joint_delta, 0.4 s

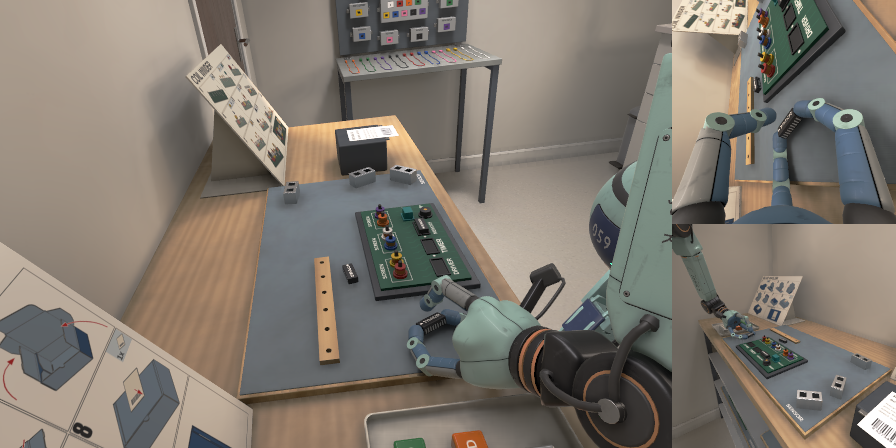R joints -46 55 95 -63 80 -23, 433 178 33, 38 -82 -42, -18 38 -91, 30, tips 0 -19 143, 24 7 145, -24 7 145. Torso joints 290. Base. Camera 545 551 417, -1 -85 -52, -99 7 -9

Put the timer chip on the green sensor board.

R500500500500500500523t500486504i507511502m492511502 B500500500
